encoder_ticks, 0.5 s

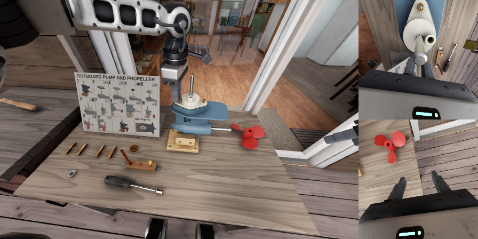R joints 136 103 -121 121 -98 89 19, 357 -439 232, 34 0 -94, 0 -100 0, 66. L joints 116 16 -111 82 -63 81 -43, 477 49 266, 1 0 -100, -98 21 -1, 16. Torso joints 374. Base. Head 5 45. Camera 121 7 510, 71 6 -71, 9 -100 0
3599,3223,671,3424,936,3055,2268,66,3369,2230,784,2983,1327,2971,1561,16,374,0,0,2048,2106,2559

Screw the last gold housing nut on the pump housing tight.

3597,3224,669,3424,935,3053,2268,66,3394,2219,744,2985,1362,2946,1891,0,375,0,0,2048,2106,2558
